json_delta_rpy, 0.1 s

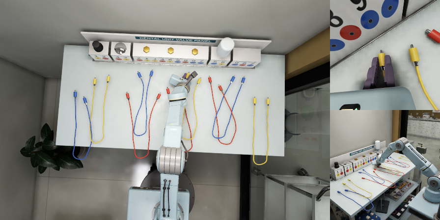R 779 -68 17, 71 -28 -65, -38 -93 -1, 13. Base. Camera 494 35 1264, 9 1 -100, 5 -100 0

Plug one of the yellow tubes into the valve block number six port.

{"arm": {"position": {"x": -0.1, "y": 0.9, "z": 3.5}, "rotation": {"roll": 0.0, "pitch": 0.0, "yaw": 0.5}, "grip": 0.01}}
